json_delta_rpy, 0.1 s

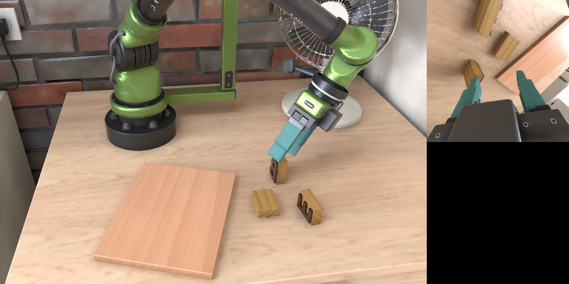R 265 273 101, 2 -48 -88, 68 -63 36, 62. Camera 866 42 538, -82 13 -56, 15 99 1

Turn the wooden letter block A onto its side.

{"arm": {"position": {"x": 3.9, "y": -4.6, "z": -2.3}, "rotation": {"roll": 4.0, "pitch": -3.5, "yaw": -3.9}}}
